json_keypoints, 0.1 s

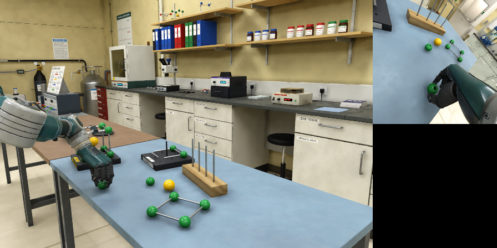R 382 -307 21, 0 0 -100, 58 -81 0, 15, tips 15 25 124, 16 66 125, 7 44 73, -10 40 64, -21 39 58. Base. Camera 102 -1274 421, 54 82 -20, 83 -55 -2
{"arm": {"points": [382.6, -306.1, 141.2, 372.0, -292.5, 21.2, 392.2, -320.6, 21.2], "thumb": [15.3, 25.5, 124.2], "index": [15.5, 66.0, 125.1], "middle": [6.6, 44.1, 72.5], "ring": [-10.0, 40.5, 64.5], "little": [-21.5, 39.5, 57.8]}, "base": [0.0, 0.0, 0.000]}

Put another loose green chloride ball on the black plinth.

{"arm": {"points": [384.7, -304.3, 149.6, 378.2, -296.4, 29.6, 390.0, -313.0, 29.6], "thumb": [16.3, 40.5, 120.2], "index": [17.5, 53.0, 121.1], "middle": [6.6, 44.1, 69.5], "ring": [-10.0, 40.5, 61.5], "little": [-20.5, 40.5, 54.8]}}
